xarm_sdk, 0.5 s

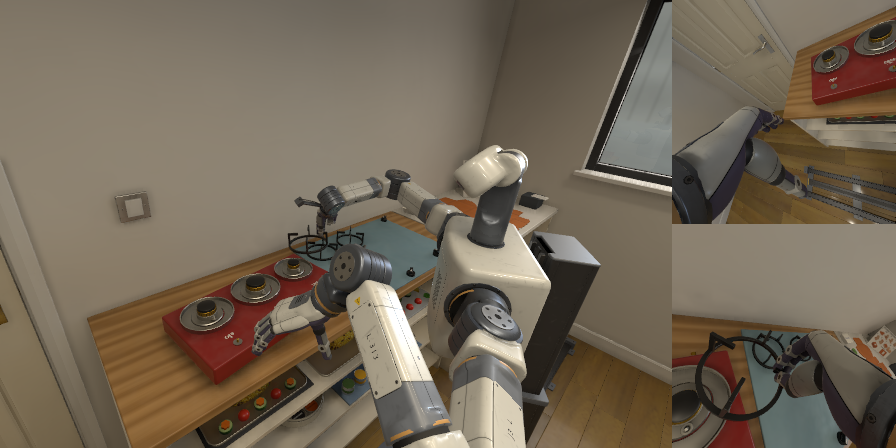R 525 -349 195, 7 -10 -99, 27 -96 11, 0, tips 15 40 123, 24 54 126, 6 53 125, -11 43 56, -22 42 50. L 400 300 292, 0 0 -100, -100 0 0, 96, tips 15 12 123, 21 -106 124, 4 -106 125, -13 -107 122, -28 -104 102. Base. Camera 255 729 754, 18 -89 -42, -97 -22 6
right.set_servo_cartesian([524.8, -349.0, 195.4, 173.4, -2.6, 16.2])
right.set_gripper_position(0)
right.move_thumb(15.4, 40.0, 123.3)
right.move_index(24.1, 53.8, 125.6)
right.move_middle(6.1, 53.4, 124.8)
right.move_ring(-10.5, 43.3, 55.5)
right.move_little(-22.0, 41.8, 50.5)
left.set_servo_cartesian([399.7, 300.5, 291.6, 180.0, 0.0, -89.9])
left.set_gripper_position(850)
left.move_thumb(15.1, 12.0, 123.1)
left.move_index(21.1, -105.7, 124.2)
left.move_middle(4.0, -106.2, 125.3)
left.move_ring(-12.5, -106.9, 121.5)
left.move_little(-28.1, -104.4, 102.2)
base.move(0.0, 0.0, 0.0)

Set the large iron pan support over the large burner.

right.set_servo_cartesian([575.7, -234.4, 199.0, 173.5, -3.6, 17.5])
right.move_thumb(24.8, 90.9, 81.4)
right.move_index(15.1, 22.0, 104.7)
right.move_middle(3.6, 24.9, 104.5)
right.move_ring(-10.8, 43.7, 55.3)
right.move_little(-21.5, 41.8, 50.4)
left.set_servo_cartesian([399.5, 300.6, 291.4, 180.0, 0.0, -89.9])
base.move(0.1, 0.1, 0.0)
